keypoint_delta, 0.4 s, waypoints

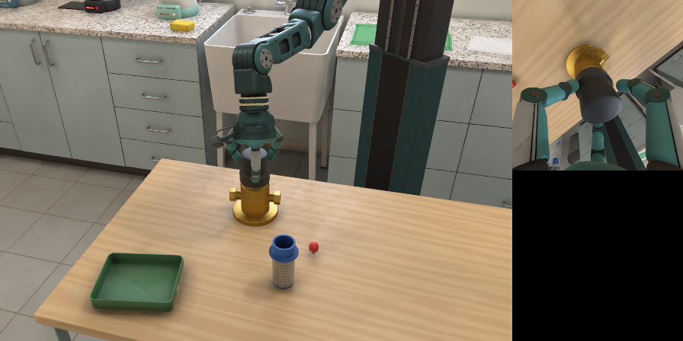R -12 598 930, -1 96 28, -5 -28 96, 67, tips 0 -41 152, 36 21 153, -37 21 153. Base. Camera 1603, -1 55 83, 100 1 0

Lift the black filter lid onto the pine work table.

R501498500500497511495505485t500508500i492495500m505497500 B500500500
